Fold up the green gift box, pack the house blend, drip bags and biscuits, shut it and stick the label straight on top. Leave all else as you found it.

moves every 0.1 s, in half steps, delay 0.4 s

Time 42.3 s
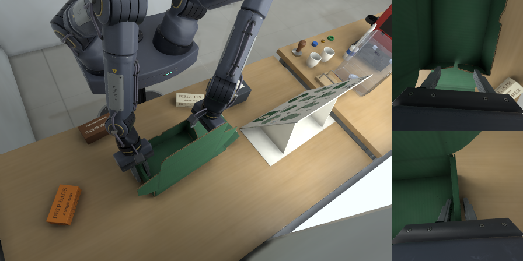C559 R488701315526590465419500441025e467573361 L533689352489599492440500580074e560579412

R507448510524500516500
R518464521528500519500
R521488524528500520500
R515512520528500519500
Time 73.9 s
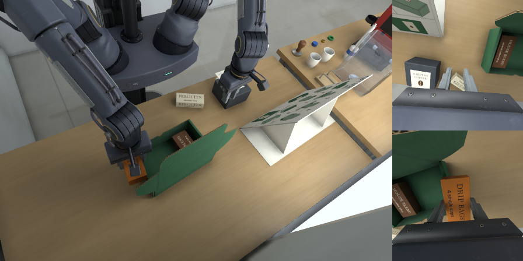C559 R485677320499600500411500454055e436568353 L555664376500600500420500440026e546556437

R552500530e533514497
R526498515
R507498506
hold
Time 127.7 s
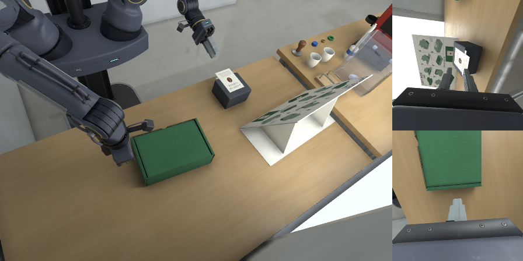C559 R477677322513599505540500408000e402593349 L549677439555534424482594529026e526584501

L517510464
L512498477
L507498486500500500500
L502498495
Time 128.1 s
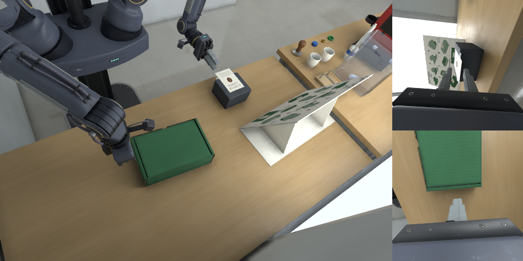C559 R477677322513599505540500408000e402593349 L553687432558514420492599512026e538607502

hold
L497498499
L497498499500500500474e499502507
Le499504507
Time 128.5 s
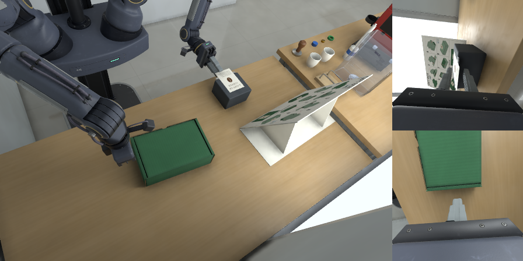C559 R477677322513599505540500408000e402593349 L556688428558514420493599512026e538607500

hold
hold
hold
hold
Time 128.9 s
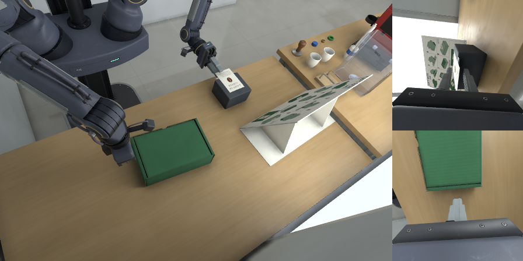C559 R477676322513599505540500408000e402593349 L556688427558514420493599512026e538608501

hold
hold
L496488502
L496468502
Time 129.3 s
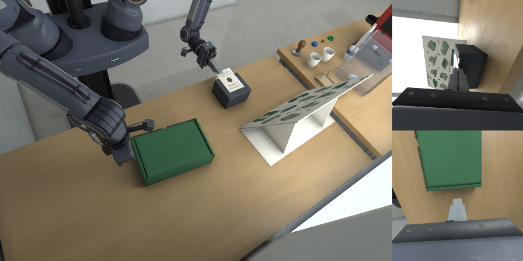C559 R477676322513599505540500408000e402593349 L556687427558513420493599511000e538608501

L495432493
L488412481
L466430451
L445466423
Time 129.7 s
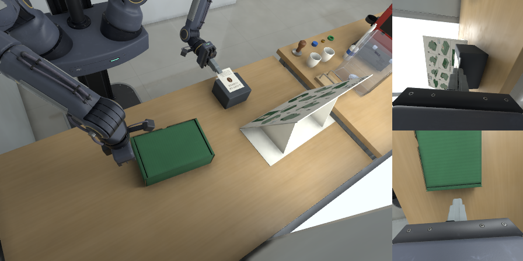C559 R477677322513599505540500408000e402593349 L556686427558514420493599512000e537604501

L434490407500504500500
L432496407499506498500
L431498410499506498500e536556432
L428500409500506500500e532560423
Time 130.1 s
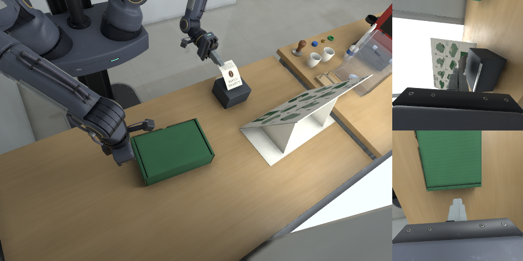C559 R477676322513599505540500408000e402593349 L552672421558514420493599512000e534593495

L427500407500506500500e527558410
L429500406500506500500e518556399
L430500408500506500500e510550396
L431500410500506500500e498546394
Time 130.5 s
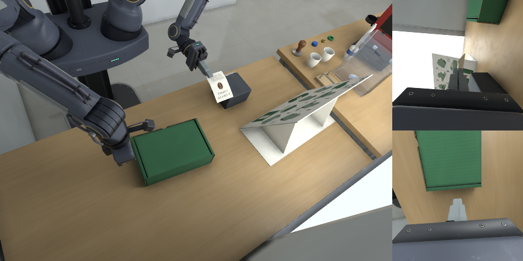C559 R477677322513599505540500408000e402593349 L538672401555514418493599512000e542604480

L429500406500508500500e490540395
L430500408500506500500e483538399
L429498406500506500500e474536400
L430500408500504500500e466534401
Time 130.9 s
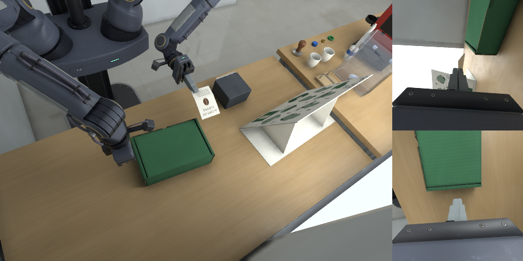C559 R477676322513599505540500408000e402593349 L524672381552514416494599513000e545614459

L434500411e460530406
L435500415e456528412
L446498430e459522430
L460498452e469516452
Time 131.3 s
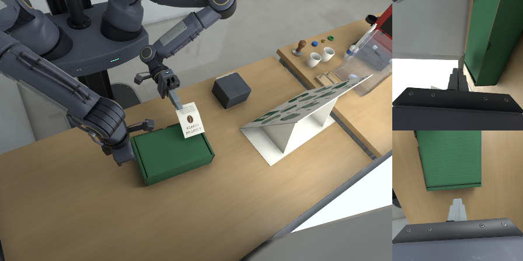C559 R477676321513599505540500408000e402593349 L511672361548514414494599513000e540622438

L479498476
hold
L500498500
hold
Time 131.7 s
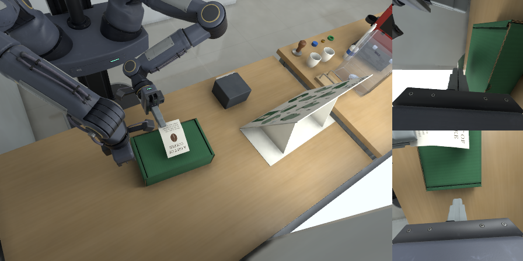C559 R477677321513599505540500408000e401593349 L499673345548514413494599513000e532627423

hold
hold
hold
L502500504
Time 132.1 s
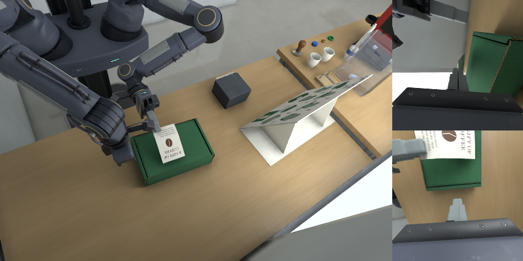C559 R477676322513599505540500408000e401593349 L497673343548514413494599513000e532627422

hold
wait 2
R534498507 L498516501
R569500514 L499532503
R587500519 L500536504
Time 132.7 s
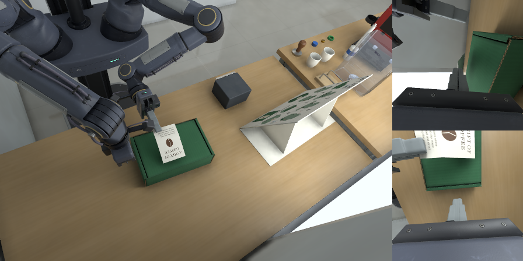C559 R477677321513599505540500408000e401593349 L498673343548514413494599513000e532627423

R587500519 L498530505500502500500e499526498
R585504520 L496526506e497526499
R582512519 L497524508e501524502
R575526522 L495522509e497520497
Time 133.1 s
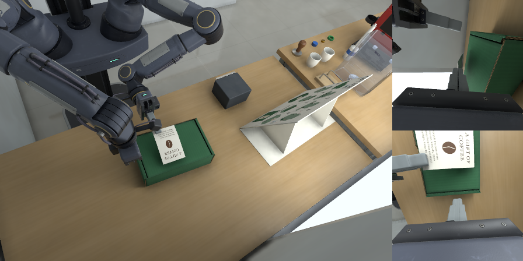C559 R486677323513599506540500408000e411597351 L498677343548514413494599513000e531630421

R564540523 L497520508
R538544517 L495512504
R511536506
R498528501
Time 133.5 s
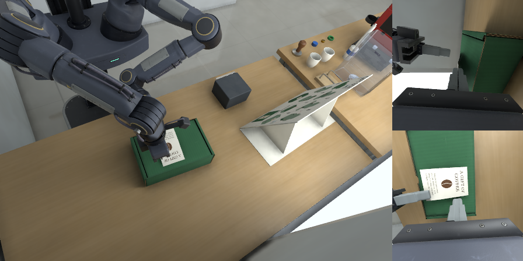C559 R503678327512599506540500408000e427607356 L497683344547514413494599513000e531635421

R498522501 L498496501499500498514
R498516501 L498492501
L499488503
L499490503
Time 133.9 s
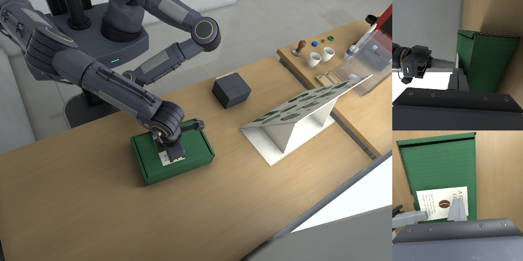C559 R510687330512599506540500408000e433614359 L497685345547514413494599513000e531636421

L498496505
L492498517
L486498532
L478496546e505514507
